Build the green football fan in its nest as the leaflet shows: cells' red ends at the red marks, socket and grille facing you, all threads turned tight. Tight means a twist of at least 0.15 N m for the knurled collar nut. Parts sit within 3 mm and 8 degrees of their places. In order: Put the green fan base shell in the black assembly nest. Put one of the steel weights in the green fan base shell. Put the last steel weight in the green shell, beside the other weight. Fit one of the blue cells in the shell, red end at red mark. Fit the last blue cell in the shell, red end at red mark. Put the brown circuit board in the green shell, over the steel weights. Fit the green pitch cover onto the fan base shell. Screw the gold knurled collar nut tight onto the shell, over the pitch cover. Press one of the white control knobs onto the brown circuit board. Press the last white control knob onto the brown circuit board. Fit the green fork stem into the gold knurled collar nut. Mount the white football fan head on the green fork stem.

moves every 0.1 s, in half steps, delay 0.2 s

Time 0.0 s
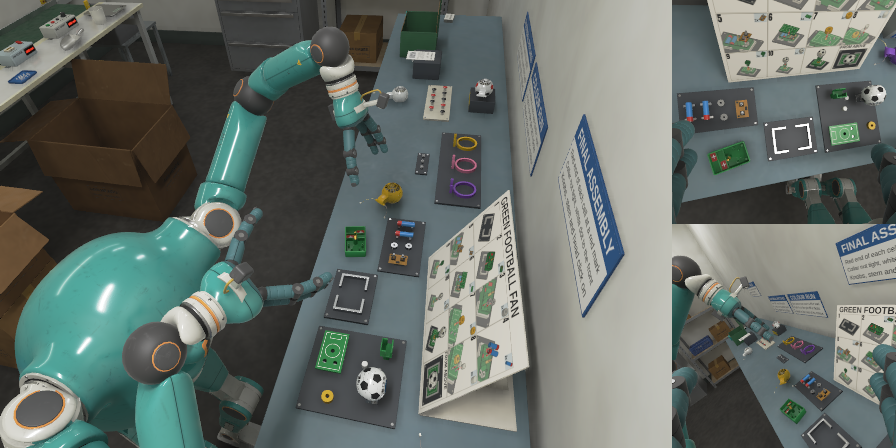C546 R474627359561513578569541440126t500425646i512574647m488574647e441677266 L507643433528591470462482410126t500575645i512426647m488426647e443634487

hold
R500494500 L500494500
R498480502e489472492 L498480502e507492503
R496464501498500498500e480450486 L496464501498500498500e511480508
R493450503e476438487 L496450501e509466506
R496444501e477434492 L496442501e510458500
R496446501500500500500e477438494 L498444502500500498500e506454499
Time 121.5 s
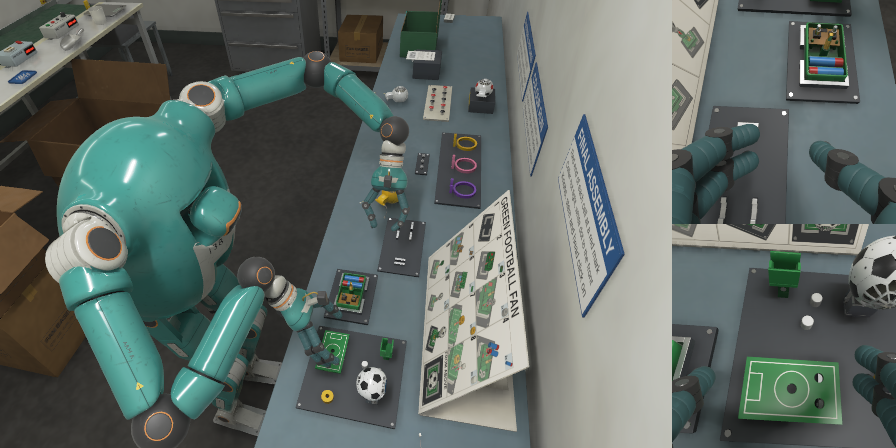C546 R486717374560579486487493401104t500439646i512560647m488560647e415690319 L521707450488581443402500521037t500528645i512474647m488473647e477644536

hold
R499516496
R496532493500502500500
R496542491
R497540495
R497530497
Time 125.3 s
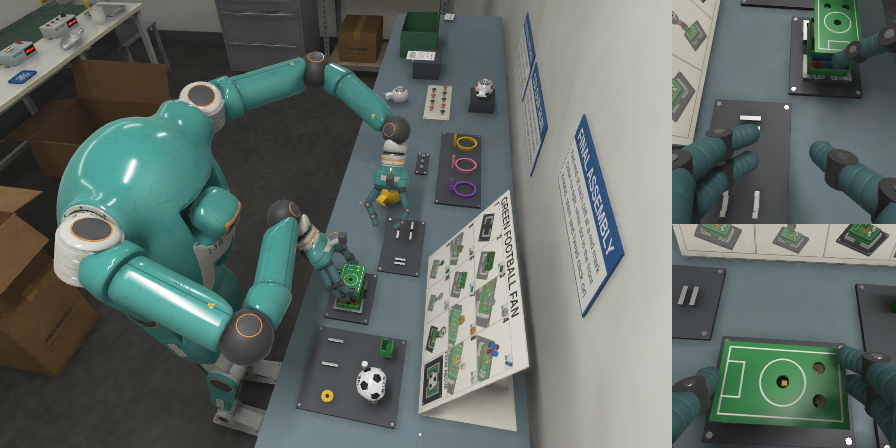C546 R497716412560579486486493401087t500444645i512545647m488552646e451669346 L521708451488582443402500521037t500528645i512474647m488473647e477644536

R497502497502496500500t500504500i500502500m500493500
R498506498t500503500i500503500m500494500
R500508500
R500508500t500503500i500502500
R500508500m500495500
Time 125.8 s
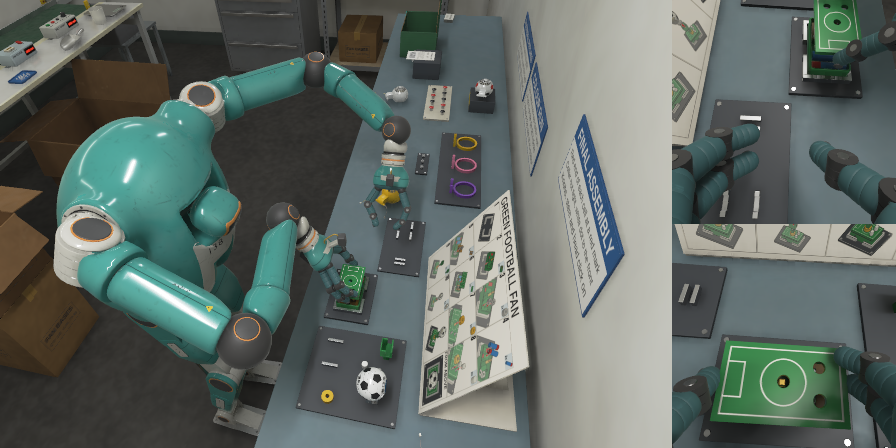C546 R496716411560579487488493401088t500444645i512545647m488553646e451669345 L521708451488582443402500521037t500528645i512474647m488473647e477644536

R500510500t500502500
R500510500t500503501
R500510500t500504501m500493501
R500510500t500506501i500499500
R500510500t500507501i500498500m500492501
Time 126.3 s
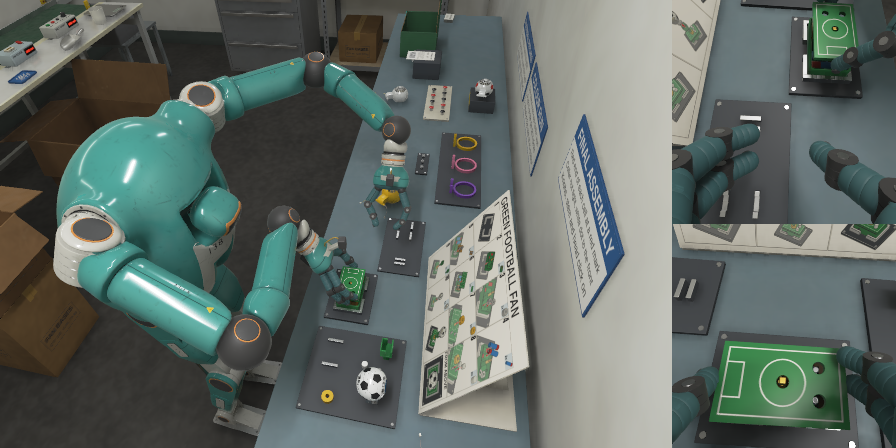C546 R496719411560579487488493401089t500443645i512547647m488553646e450670345 L521708451488582443402500521037t500528645i512474647m488473647e477644536

R500510500t500508500i500497500m500490500
R500510500t500509500i500496500m500489500
R500510500t500508500i500498500
R500510500t500506500m500491500
R500510500t500504500i500502500m500492500
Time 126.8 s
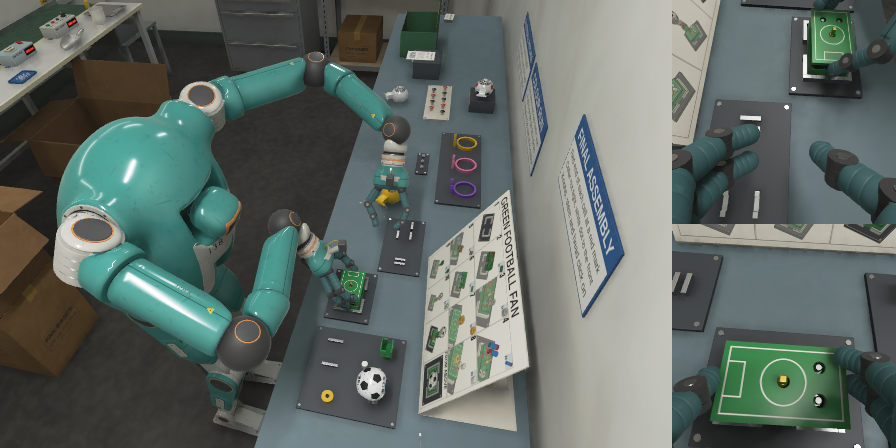C546 R496721411560579487488493401087t500445645i512545647m488553647e450672345 L521708451488582443402500521037t500528645i512474647m488473647e477644536

R500510500t500503500m500493500
R500498500i500503500m500494501
Rt500503501
Ri500502500
Rm500494500
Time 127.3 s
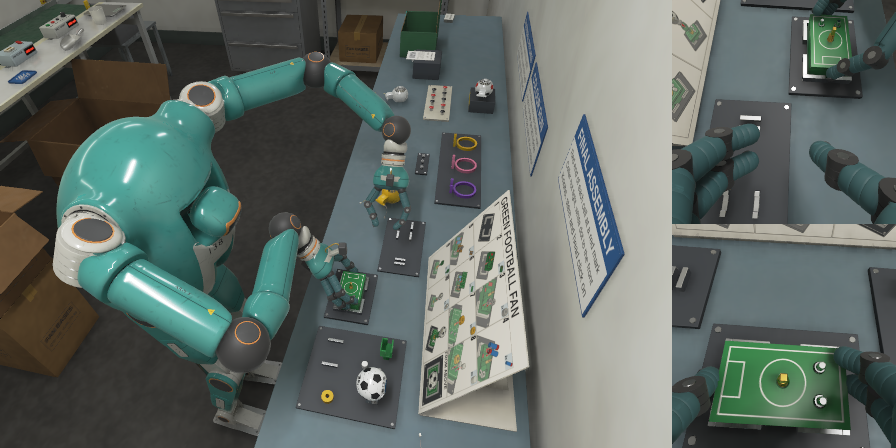C546 R496723411560579487488493401088t500444645i512545647m488553646e450672345 L521708451488582443402500521037t500528645i512474647m488473647e477644536

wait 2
Rt500505500i500499500m500493500
R500496500t500507500i500498500m500492500
R500494500
R500494500498498500500
R500498498t500505501m500493501
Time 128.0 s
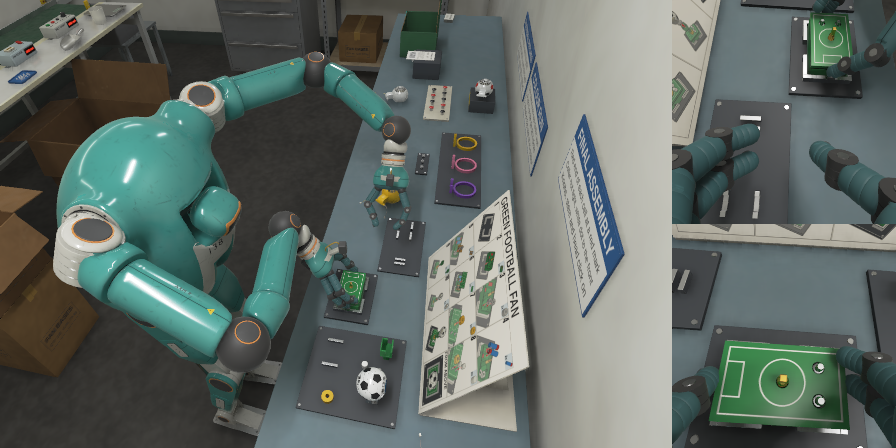C546 R497722411560579487488493401088t500444645i512546647m488552646e450672345 L521708451488582443402500521037t500528645i512474647m488473647e477644536

R500504498t500504501i500501500m500494501
R498508500t500503501i500502500
R498506500t500503500
R500506500t500504500i500501500m500493500
R500506500t500506500i500498500m500491500
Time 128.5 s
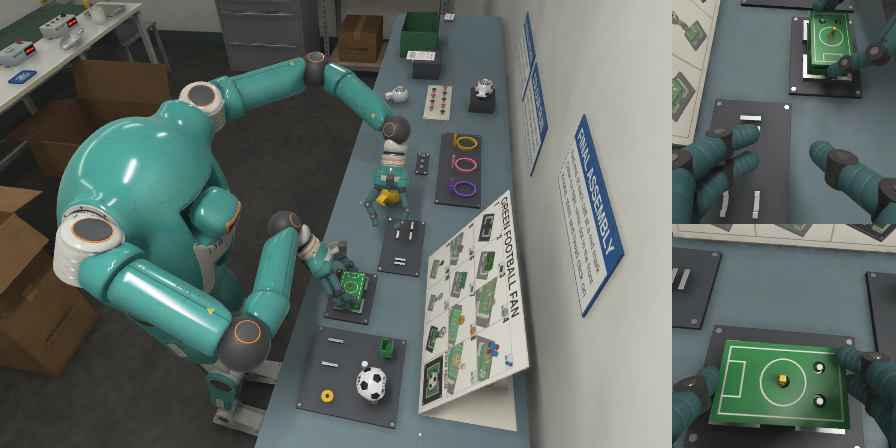C546 R496722411560579487489493401088t500444646i512546647m488553647e450672345 L521708451488582443402500521037t500528645i512474647m488473647e477644536

R500506500t500507501
hold
Rt500506501m500493500
Rt500505500i500501500m500494500
Rt500504500i500502500
Rt500503500m500496500
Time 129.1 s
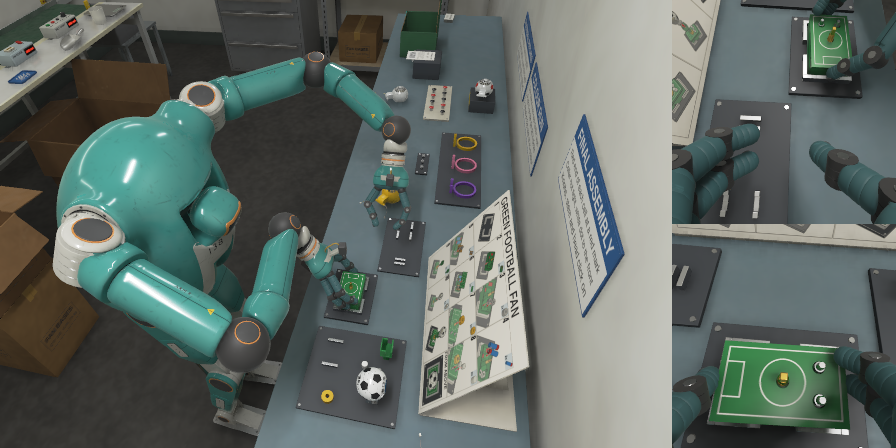C546 R496724411560579487489493401088t500444645i512545647m488553646e449672345 L521708451488582443402500521037t500528645i512474647m488473647e477644536

Rt500501500i500501500m500498500
Rt500499500i500499500m500501500
Rt500498500i500501500m500502500
Rt500497500i500503500m500503500
Rt500496500i500505500m500504500
Ri500510500
Rt500500501
Rt500502500
hold
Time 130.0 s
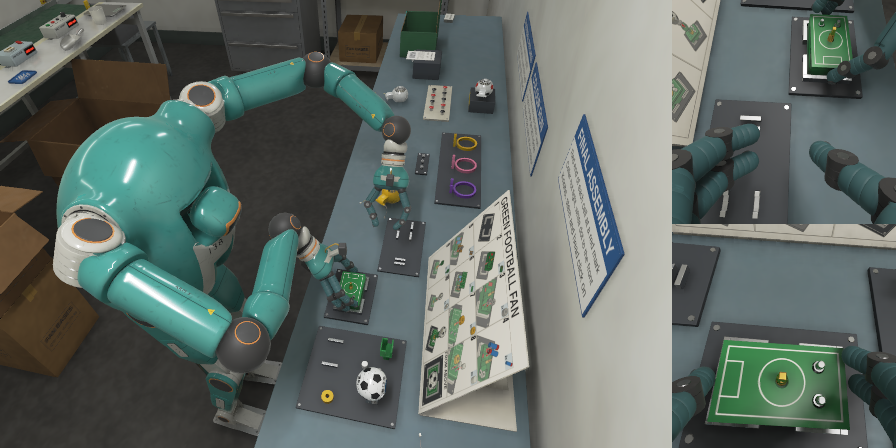C546 R496724411560579487489492401099t500439645i512553647m488557646e449672345 L521708451488582443402500521037t500528645i512474647m488473647e477644536

R500498500
R500482500
R500462500
R499434494
R499410486e511436483
R496400472e508412472
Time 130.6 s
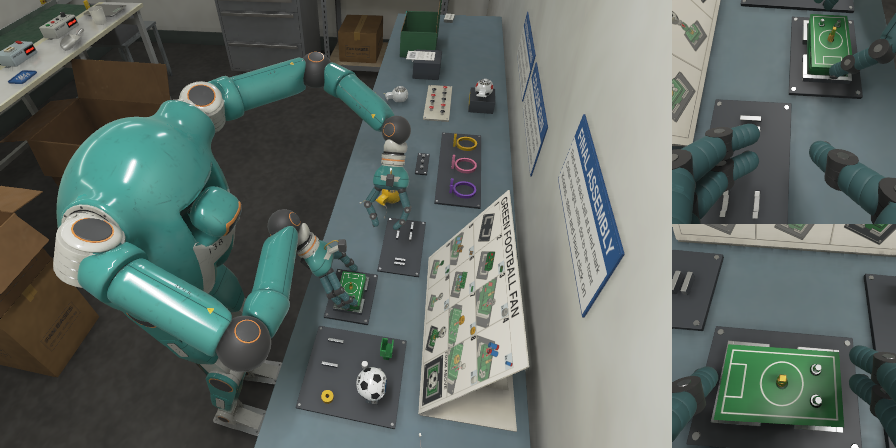C546 R496720411560579487489493401098t500441645i512556647m488557646e450670345 L521707451488582443402500521037t500528645i512474647m488473647e477644536

R491402459
R487412443
R486422429500498502500
R483438418500490508500
R481454408502480516500
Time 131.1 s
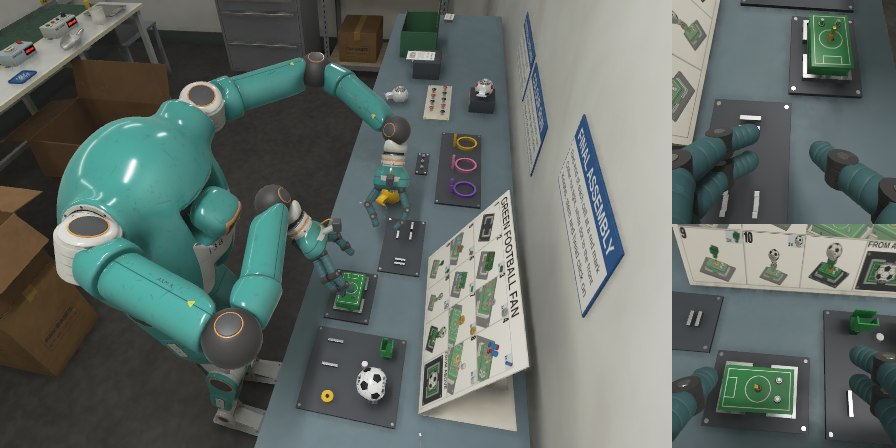C546 R494695402560579488489493401099t500441645i512556647m488557646e449652336 L521708451488582443402500521037t500528645i512474647m488473647e477644536

R481474400502466526500
R482490393500454535500e394480416
R482510395497444540500
R483528399493436541500
R485544407490434535500
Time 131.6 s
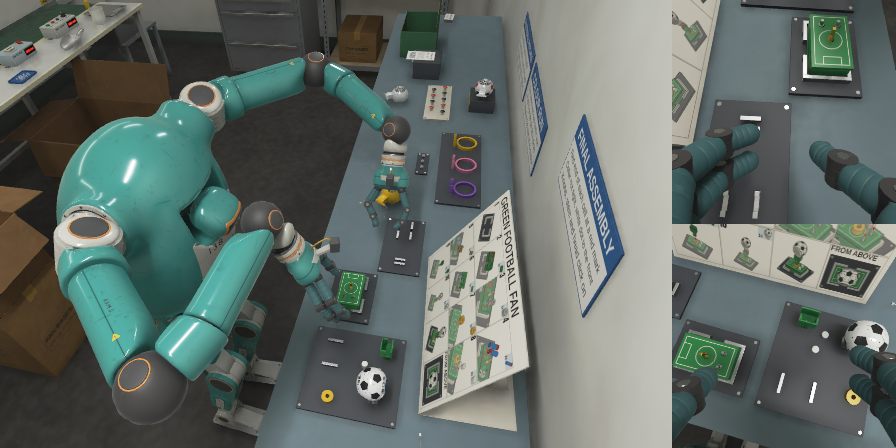C546 R489684377546589501515493401099t500441645i512557647m488557646e427642312 L521707451488582443402500521037t500528645i512474647m488473647e477644536

R485562417487436532500
R486578431484440528500
R489590445483446524500
R493596459484458518500
R494598473484468512500
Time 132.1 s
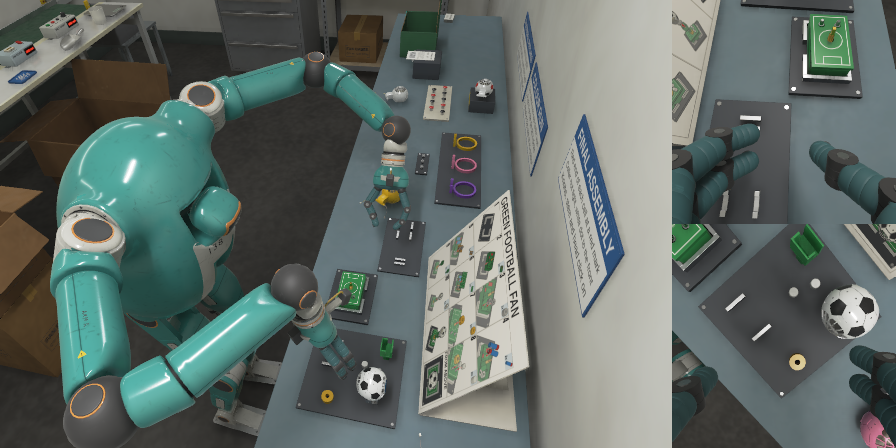C546 R484698353512599508568498426099t500441645i512557647m488557646e416644306 L521708451488582443402500521037t500528645i512474647m488473647e477644536

R497580486489480507500
R499558494
R500530498
hold
hold
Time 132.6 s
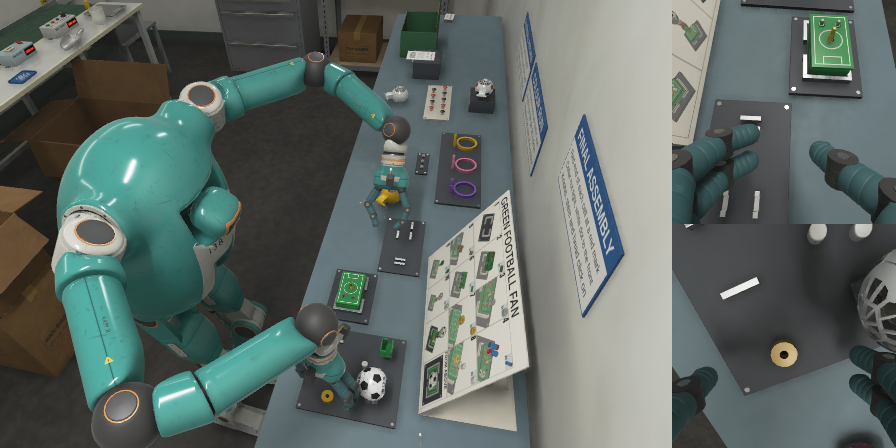C546 R482721346500600499584500446099t500441645i512557647m488557646e419653308 L521707451488582443402500521037t500528645i512474647m488473647e477644536

R500502500t500505500i500498499m500496500
Rt500513500i500489499m500487500
R500504502t500513500
R500506502i500487500m500487500
R498510500t500504500i500487500m500487500
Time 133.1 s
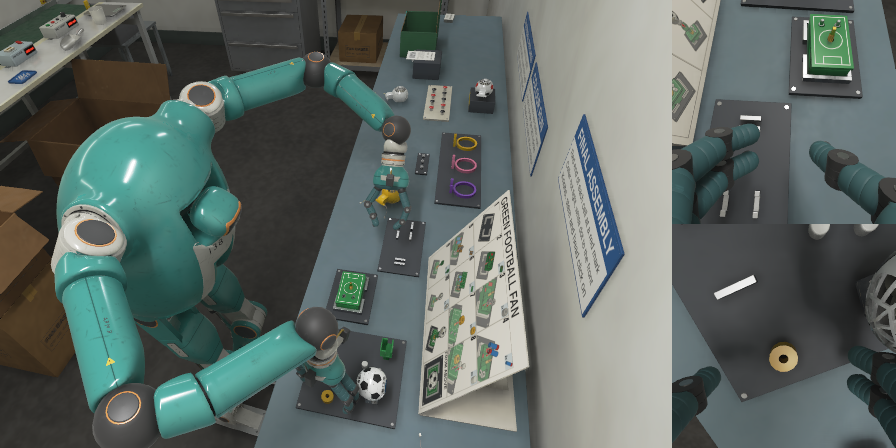C546 R482722346500600499584499446090t500446645i512553646m488554646e419654308 L521708451488582443402500521037t500528645i512474647m488473647e477644536

R498512500t500503500i500487500m500488500
R500512500502498500500t500505500i500488500m500488500
R500512500t500507500i500488500m500488500
R500510500t500512500i500488500m500488500
R500510502t500512500i500495500m500495500
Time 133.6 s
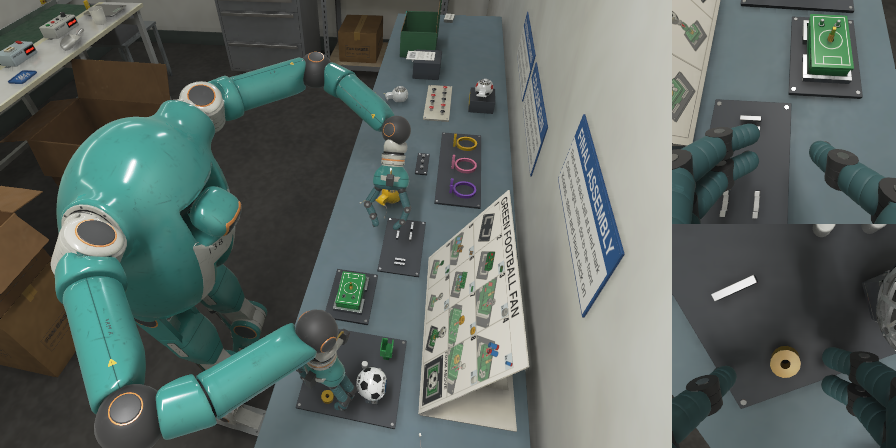C546 R482725346500600499584500446061t500456645i512535646m488535646e419655308 L521708451488582443402500521037t500528645i512474647m488473647e477644536

R500508502t500512500i500496500m500495500
R500506500t500505500i500500501m500499500
R500504500i500496500m500496500
R500504500t500503500i500497500m500498500
R500504500t500505500i500498500m500499500
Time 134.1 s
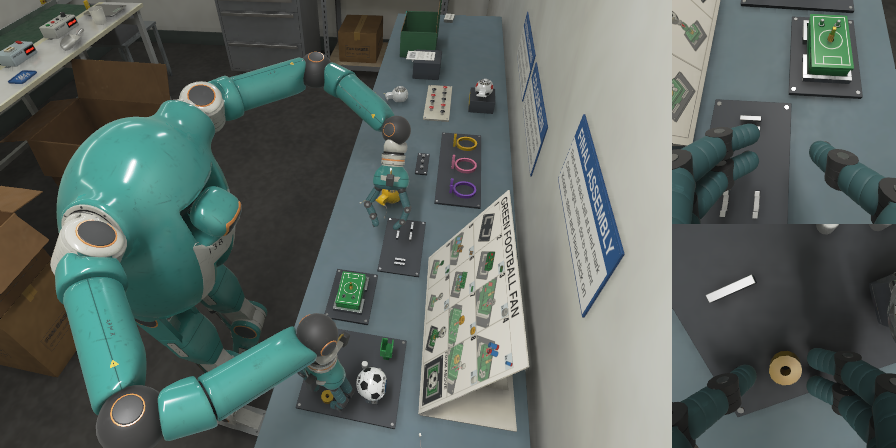C546 R482727346500600500584500446036t500471645i512525646m488524646e419657308 L521708451488582443402500521037t500528645i512474647m488473647e477644536

R500506500
R498506500t500502500i500498500m500498500
R498504500t500504499i500495499m500496499
R500504500t500501500i500499500m500501500
R500504500i500501500m500501500
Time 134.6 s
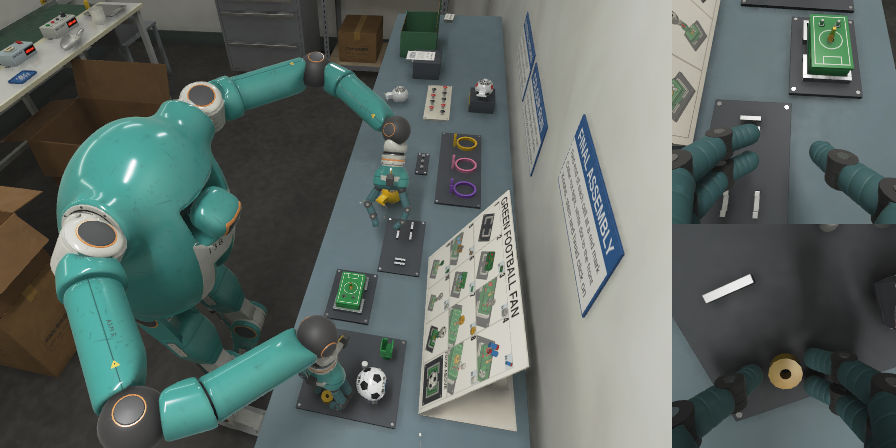C546 R482729346500600500584500446030t500476645i512523647m488522646e419657308 L521708451488582443402500521037t500528645i512474647m488473647e477644536

R500504500i500503501m500502501
R500506500m500502501
Rt500499501i500504501
hold
Rt500498501i500504501
Ri500504501m500503501
Rt500503501i500498501m500497501
Rt500504500i500496500m500496500
Rt500505500m500495500
Rt500506500i500495500m500494500
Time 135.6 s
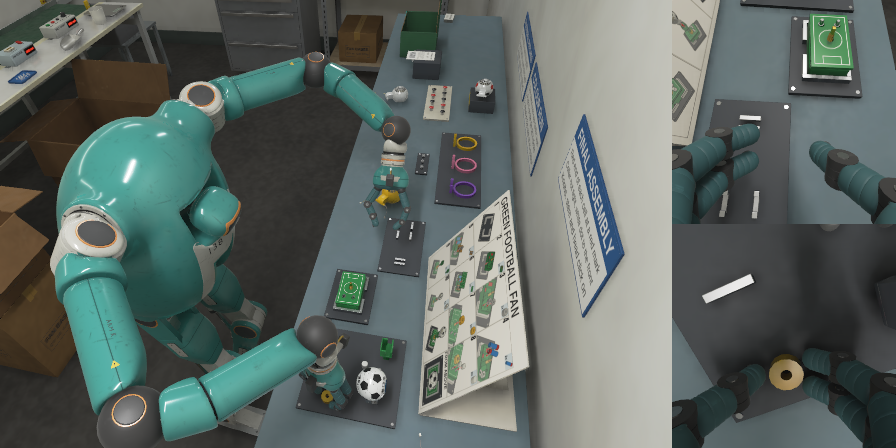C546 R482729346500600500584500446027t500478645i512522646m488521646e419657308 L521708451488582443402500521037t500528645i512474647m488473647e477644536

Ri500495500m500495500
Rt500506500i500495500m500495500
Rt500500499i500495500m500500499
Rt500504498i500499499m500498499
Rt500507497i500497498m500495498
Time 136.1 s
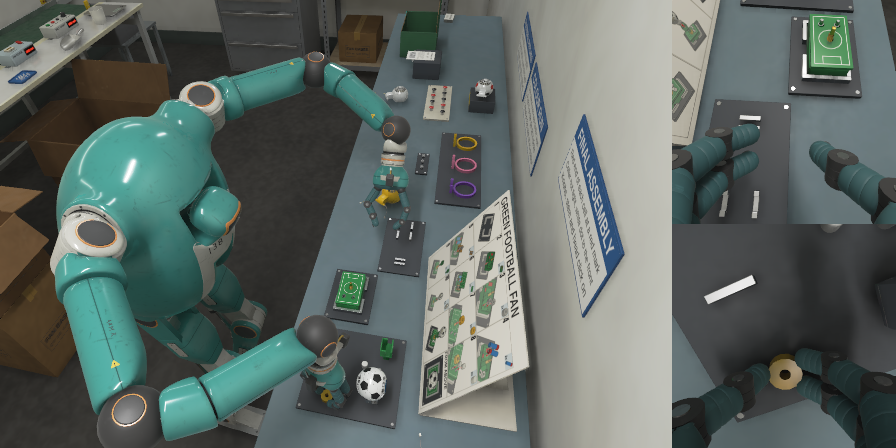C546 R482729347500600500584500447018t500481646i512516647m488516647e419657308 L521708451488582443402500521037t500528645i512474647m488473647e477644536

Rt500511496i500496498m500493498
R500504498t500511497i500494498m500493498
R500486500m500493498
R499462504
R505430523m500492498
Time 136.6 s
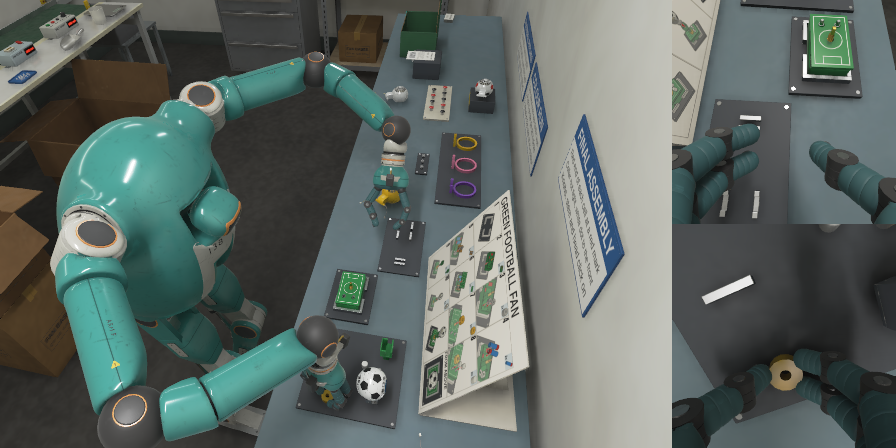C546 R482729347500600500584500446016t500483645i512515646m488516646e419657308 L521708451488582443402500521037t500528645i512474647m488473647e477644536

R510414545
R514420569
R517434584500498502500e555476535
R522450594500488500500
R520464598500474500500
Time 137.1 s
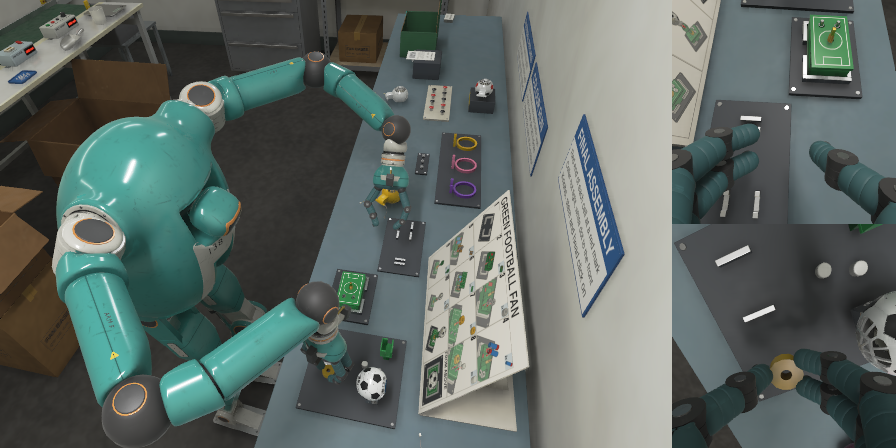C546 R484712356500600500584499446015t500483645i512515646m488516647e424651310 L521707451488582443402500521037t500528645i512474647m488473647e477644536

R522476604500458500500
R524484605500446500500
R522496606500434500500
R523506608500426500500
R522520604500420500500
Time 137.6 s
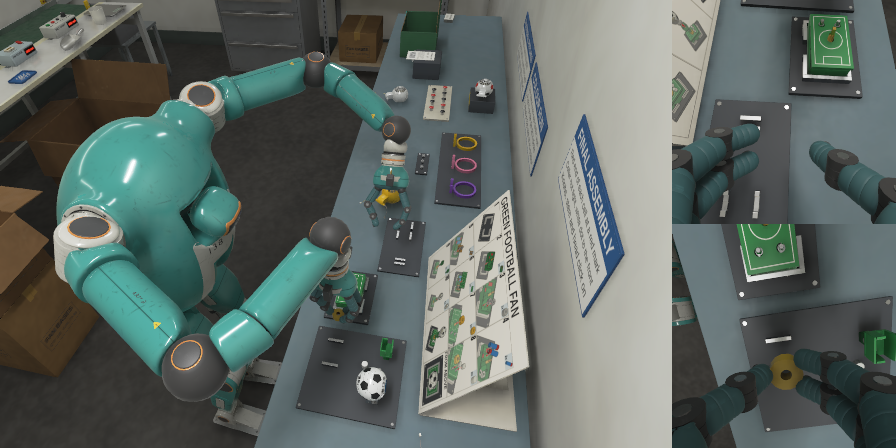C546 R490702383500600500596500473015t500483645i512515646m488516647e442649326 L521707451488582443402500521037t500528645i512474647m488473647e477644536

R520532596500420500500
R515542573502432500500
R510546545502450500500
R505538521500474500500
R502524508500490500500
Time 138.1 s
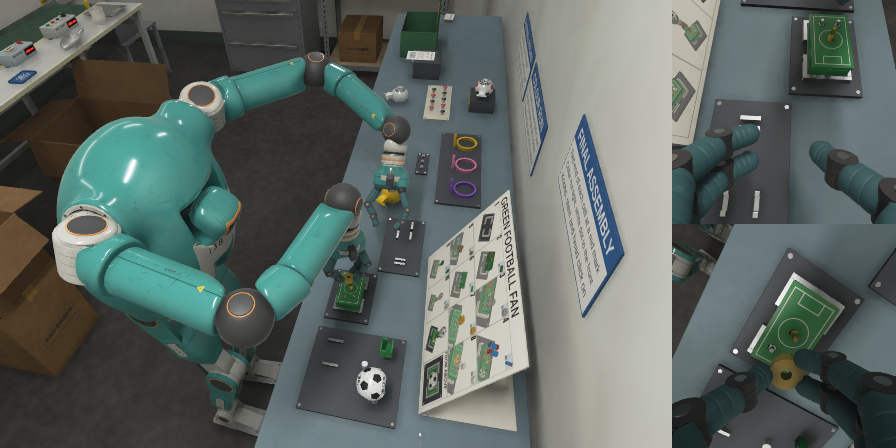C546 R495708409500600499591500542015t500483645i512515646m488516647e455652346 L521708451488582443402500521037t500528645i512474647m488473647e477644536

R500512502
hold
hold
hold
R500500498
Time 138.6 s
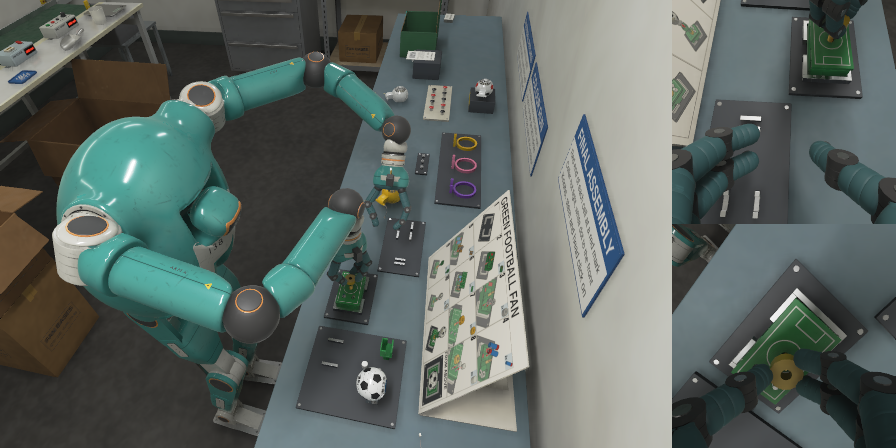C546 R496714412500600500585500553015t500483645i512515646m488516647e456655349 L521707451488582443402500521037t500528645i512474647m488473647e477644536

R499500496
R499502496
R500506498
R500508500
R500510500
R500512500
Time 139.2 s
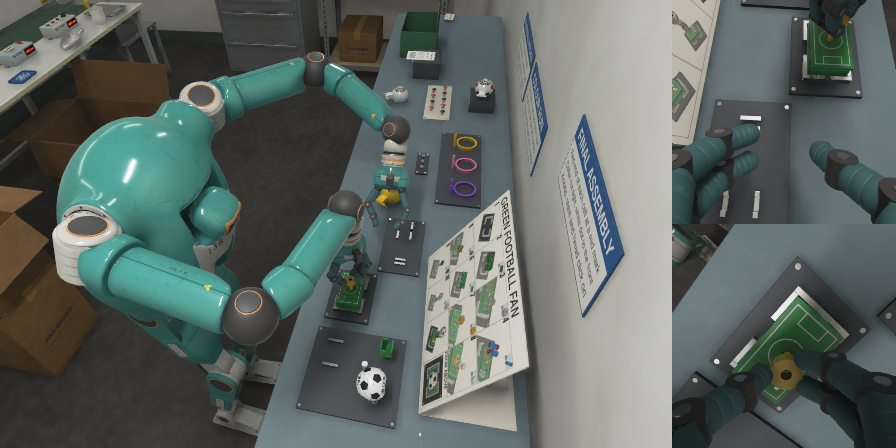C546 R496715411500600500585500553015t500483645i512515646m488516647e456655349 L521707451488582443402500521037t500528645i512474647m488473647e477644536

R500512500
R500512500
R500510500
R500510500
R500512500
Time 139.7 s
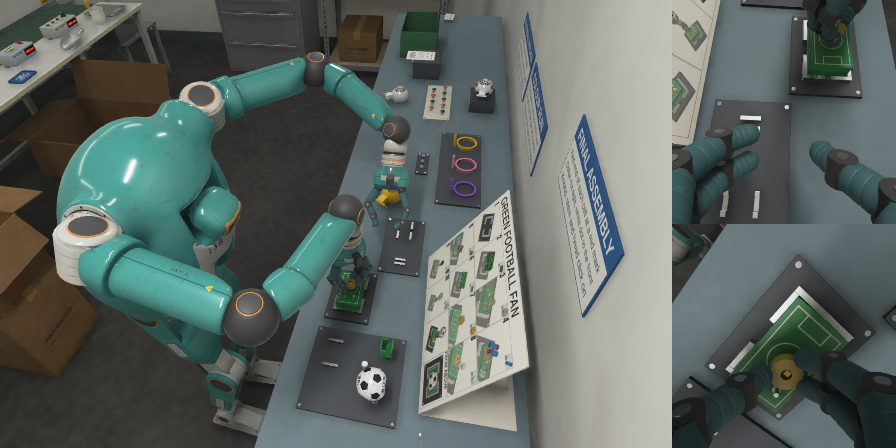C546 R496718411500600500585500553015t500483645i512515646m488516647e455657349 L521708451488582443402500521037t500528645i512474647m488473647e477644536

R500510500
Rt500508497m500491497
hold
hold
R498502500500542500500t500512495i500490496m500488495
R498502502500584500500t500514494i500489496m500487495
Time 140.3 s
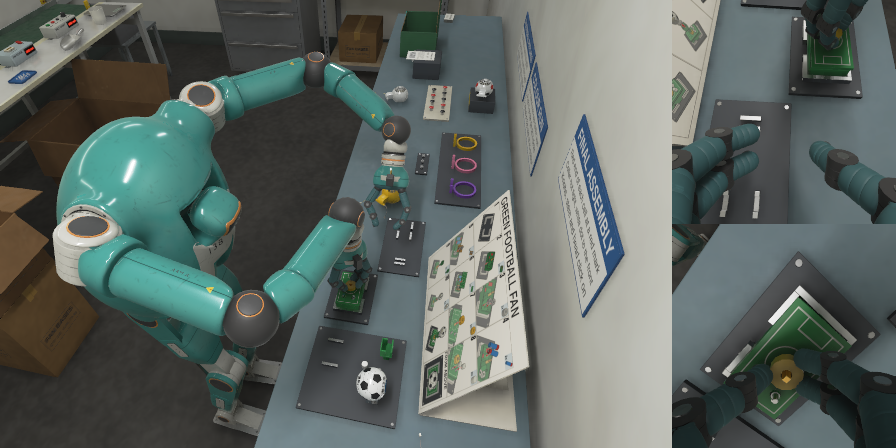C546 R496720411500600500585500553015t500483646i512515646m488516647e455658349 L521707451488582443402500521037t500528645i512474647m488473647e477644536

R498502502500606500500
R498500502500610500500i500489496m500487495
R499500502500614500500
R500500502500614500500
R500500502500614500500
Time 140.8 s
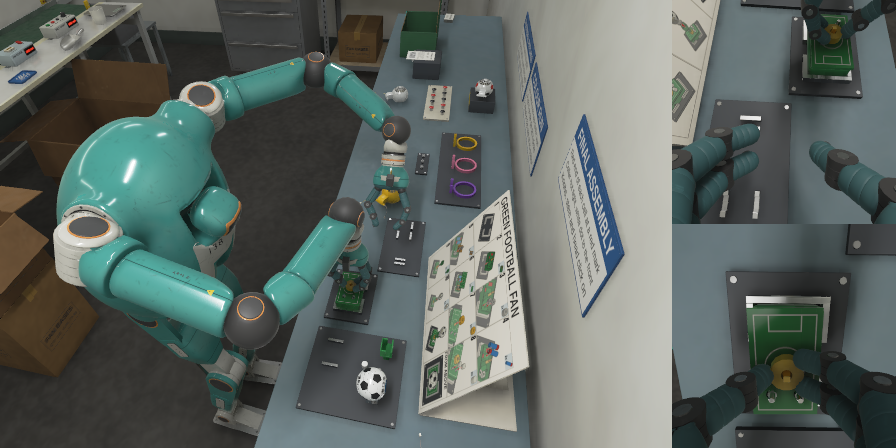C546 R496720412500600500596500473014t500484645i512515646m488515646e455660349 L521708451488582443402500521037t500528645i512474647m488473647e477644536

R500502502500614500500e497520505
R500502502500614500500
R500500502500614500500
R500500502500616500500
R500500502500614500500
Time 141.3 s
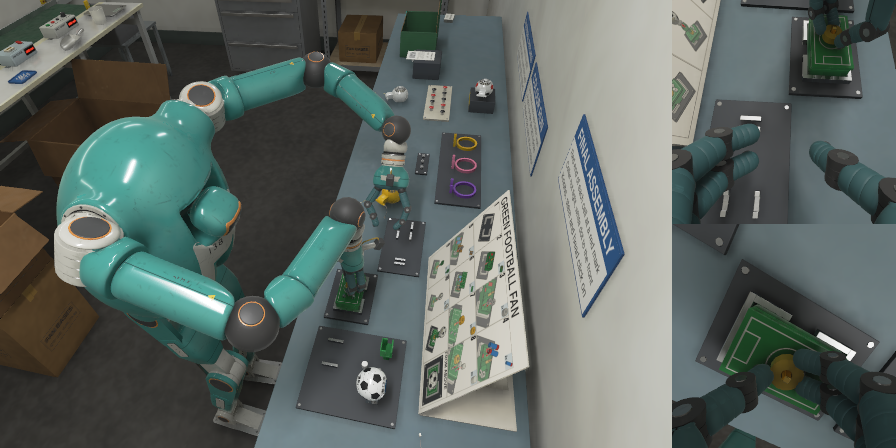C546 R496720412500600500523500403014t500484645i512515646m488515646e454664350 L521707451488582443402500521037t500528645i512474647m488473647e477644536

R500500500500614500500e495524505
R500502500500614500500
R500502500500614500500
R498500500500614500500
R498500500498614500500
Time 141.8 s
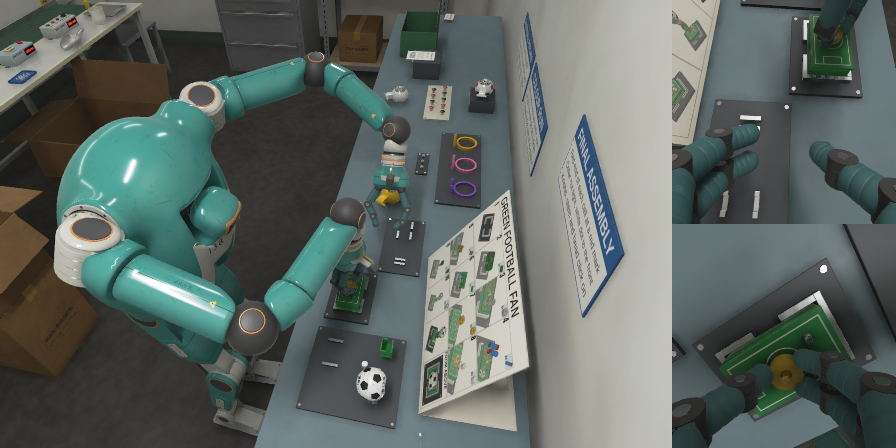C546 R497720412500600500426500433014t500483645i512515646m488515646e453669351 L521708451488582443402500521037t500528645i512474647m488473647e477644536

R498500500498614500500e499504502
R500502500500614500500
R498500500500614500500e500500498
R498500498500616500500e501496496
R498500498500614500500
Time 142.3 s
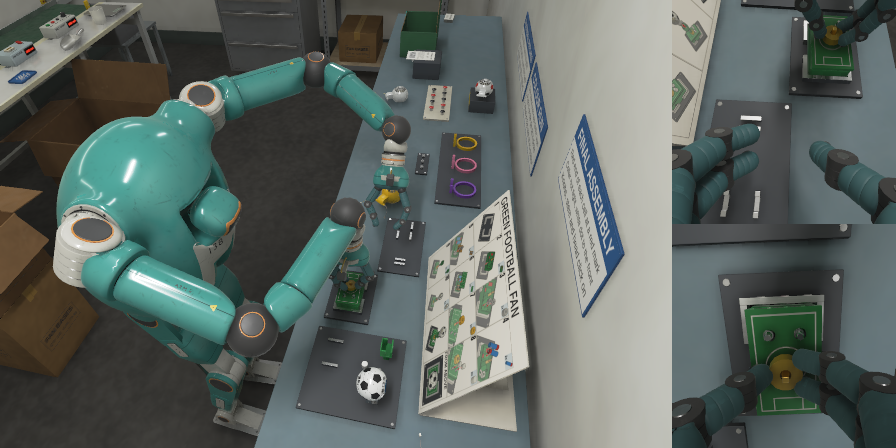C546 R497720411500600500405500532014t500483645i512514646m488515646e452672352 L521707451488582443402500521037t500528645i512474647m488473647e477644536

R498500498500614500500e500498498
R498500500500614500500
R498500500500608500500
R498502500500596500500
R498500500500558500500
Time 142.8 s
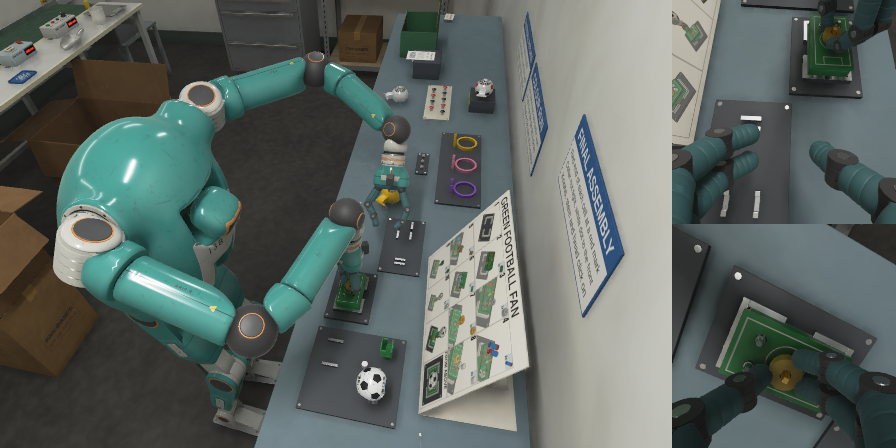C546 R496720411500600500482500598014t500483645i512514646m488515646e452672352 L521707451488582443402500521037t500528645i512474647m488473647e477644536

hold
hold
hold
R500496500t500508498i500495499m500494498
R500492500500494500500t500501500i500499500m500499500
R500490500500460500500t500499500i500501500m500502500
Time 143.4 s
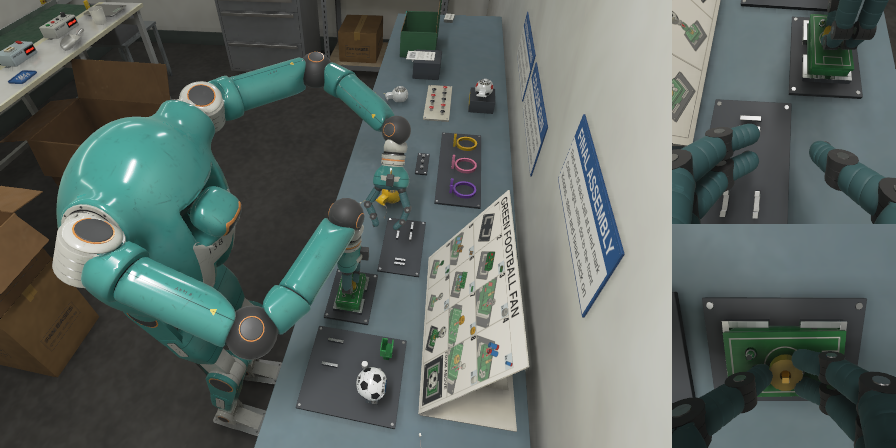C546 R496720411501600500517500598014t500483645i512514646m488515646e452675353 L521708451488582443402500521037t500528645i512474647m488473647e477644536

R502492498500422500500t500498500i500502500m500503500
R502496500500400500500t500498499i500502499
R502500500500390500500
R502502500500386500500i500503500m500502500
R502500502500386500500
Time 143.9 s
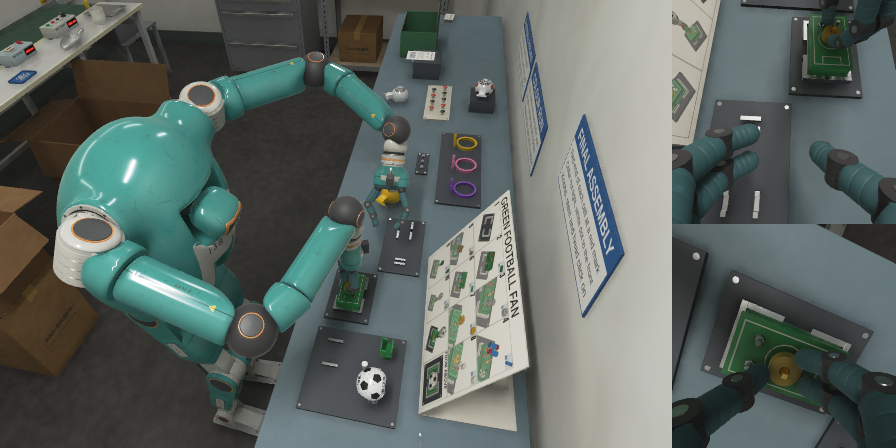C546 R496719411500600500468500595019t500480646i512516646m488518646e453671351 L521707451488582443402500521037t500528645i512474647m488473647e477644536

R500500502500386500500
R500498500500386500500m500501500
R500500500500386500500i500501500
R500500502500386500500
R500500502500386500500
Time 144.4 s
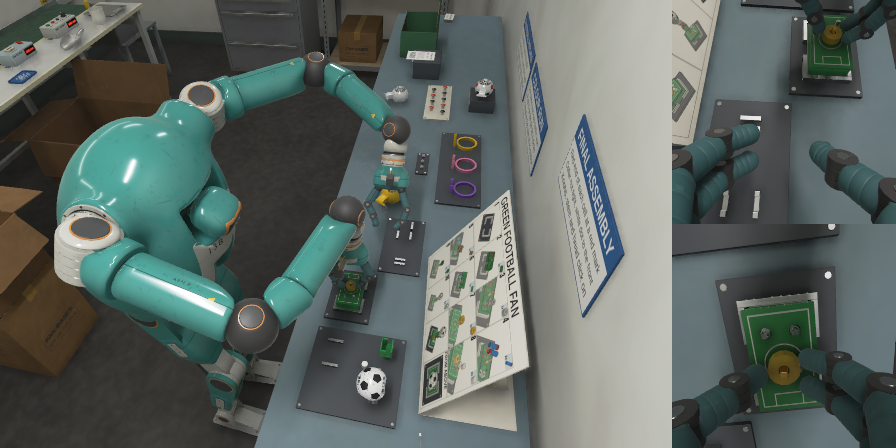C546 R496719411500600500402500518023t500479645i512519646m488519647e454665350 L521708451488582443402500521037t500528645i512474647m488473647e477644536

R500500502500386500500
R498500500500386500500
R498500500500386500500
R498500500500386500500
R498500500500386502500
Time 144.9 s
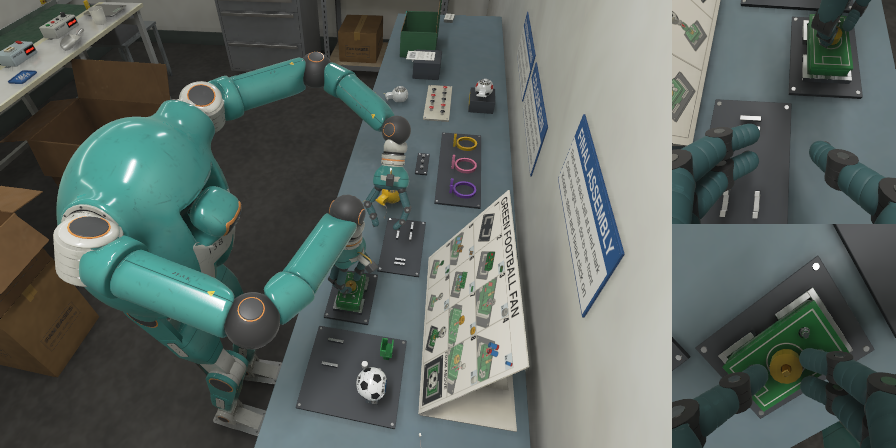C546 R496719412500600500436500423023t500479645i512520646m488520647e455660350 L521708451488582443402500521037t500528645i512474647m488473647e477644536

R498500500500386502500
R500500500500386500500
R500500500500386500500
R500500498502386500500
R498500498500386500500
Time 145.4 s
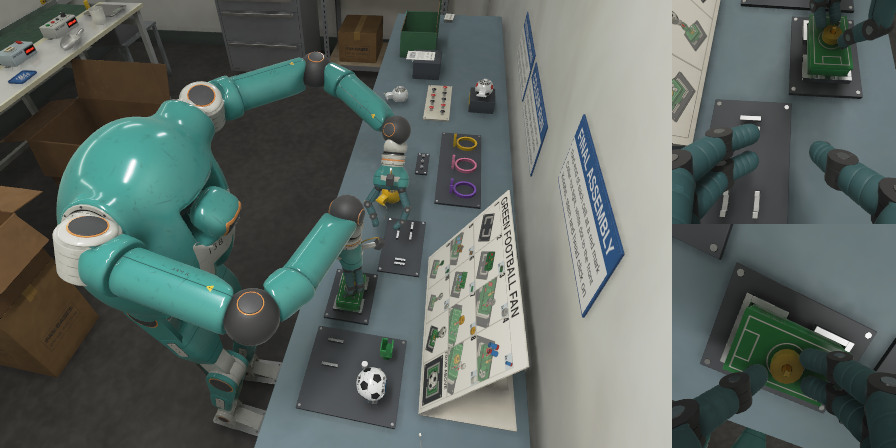C546 R496719412500600500537500407023t500479645i512520646m488520647e456657350 L521708451488582443402500521037t500528645i512474647m488473647e477644536

R498500498500386500500
R500500500500386500500
R500500498500386502500
R500502498500392502500
R502504498500404500500
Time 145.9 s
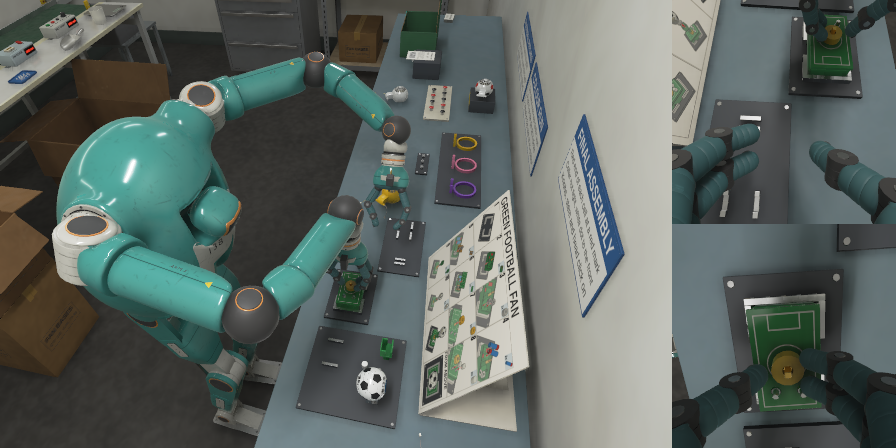C546 R496719412501600500599499487023t500479645i512520646m488520647e456654349 L521708451488582443402500521037t500528645i512474647m488473647e477644536

R502506500500442500500
R500508500
hold
R500502500500500500500
hold
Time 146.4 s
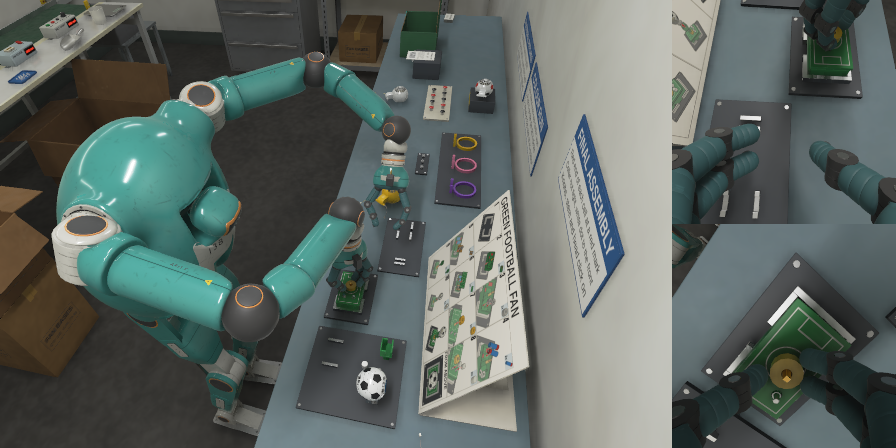C546 R496720411500600500586500551023t500479645i512520646m488520647e456654349 L521708451488582443402500521037t500528645i512474647m488473647e477644536

hold
Rt500504500i500496500m500495500
hold
Ri500496500m500495500
Rt500500501i500501500m500499500
Rt500506498i500496499m500495498
Rt500512495i500492497m500491496
Rt500515493i500489496m500488495
Rt500514494
R500500500500522500500i500489497m500488496
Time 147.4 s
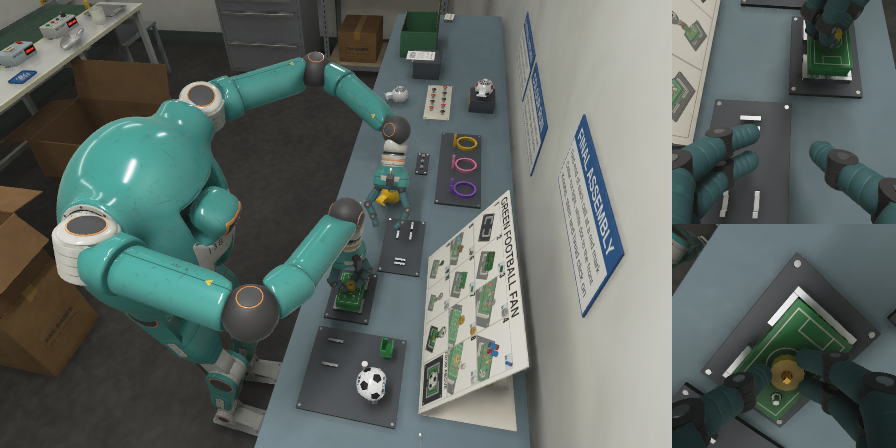C546 R496720411500600500586500551017t500483645i512516646m488517646e456654349 L521708451488582443402500521037t500528645i512474647m488473647e477644536

R500500500500562500500
R500500502500592500500
R498500502500606500500i500490496
R498500502500612500500e498516500
R500500502500614500500
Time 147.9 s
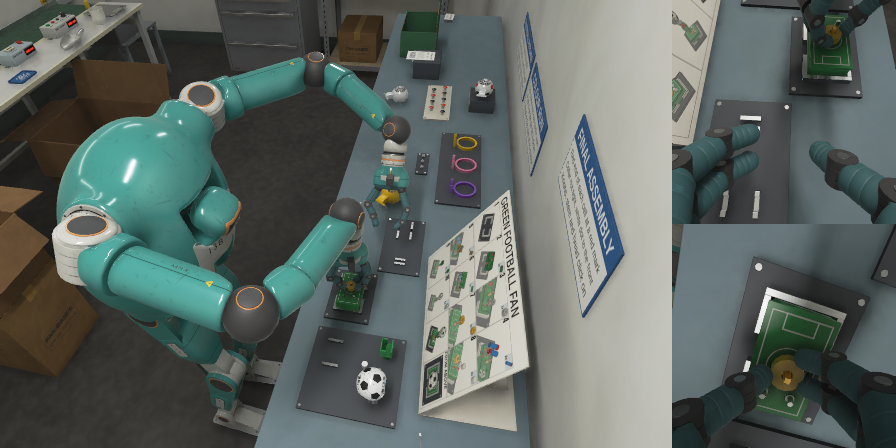C546 R496720412500600500600500504015t500483645i512516646m488516646e456654349 L521707451488582443402500521037t500528645i512474647m488473647e477644536

R500500502500614500500
R500500502500614500500
R500500500498614500500
R500500500498614500500
R500500500500614500500
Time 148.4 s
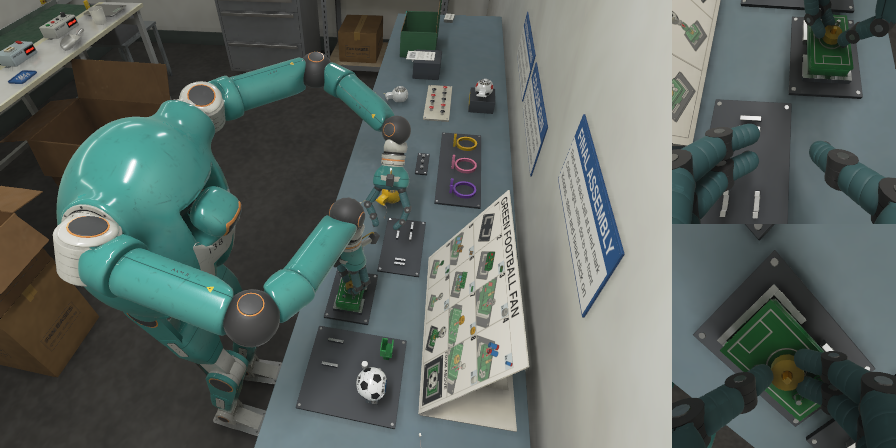C546 R496720412500600500552500414015t500483645i512516646m488516646e455658349 L521707451488582443402500521037t500528645i512474647m488473647e477644536

R500500500500614500500
R500500500500614500500
R500500500500614500500e497518503
R500500500500614500500
R500500500498614500500
